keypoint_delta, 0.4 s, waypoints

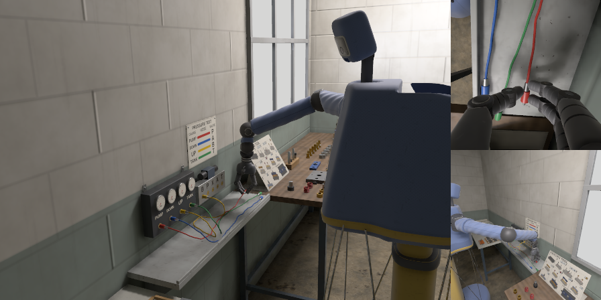R 85 786 2214, -6 99 8, -94 -9 34, 7, tips 0 -16 176, 15 13 178, -15 15 178. Base. Camera 841, -1 24 97, 100 4 0

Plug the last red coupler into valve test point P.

R500485422446484559458478542t500533482i500475488m500473487 B500500500
